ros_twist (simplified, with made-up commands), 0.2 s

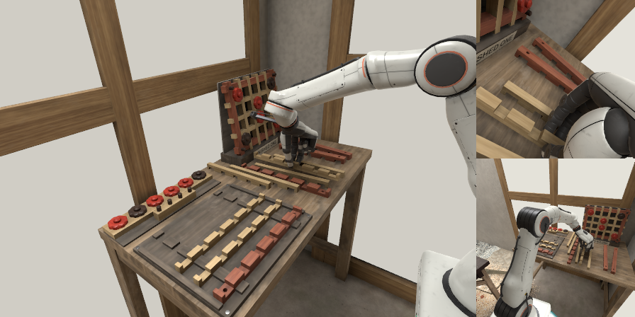R 630 -259 46, 0 0 -100, -10 -100 0, 12, tips 22 51 176, 33 84 178, 9 84 178, -14 58 83, -30 58 76. Base. Camera 286 625 524, 50 -75 -44, -84 -53 -6

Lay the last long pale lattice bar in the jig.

twist: {linear: {x: 0.005, y: 0.059, z: 0.137}, angular: {x: 0.00, y: 0.00, z: 0.22}}
gripper: {position: 0.000}
thumb: {thumb_x: 0.000, thumb_y: 0.000, thumb_z: 0.000}
index: {index_x: 0.000, index_y: 0.000, index_z: 0.000}
middle: {middle_x: 0.000, middle_y: 0.000, middle_z: 0.000}
ring: {ring_x: -0.005, ring_y: 0.003, ring_z: -0.011}
little: {little_x: -0.002, little_y: 0.004, little_z: -0.009}
cmd_vel: {linear: {x: 0.000, y: 0.000}, angular: {z: 0.00}}
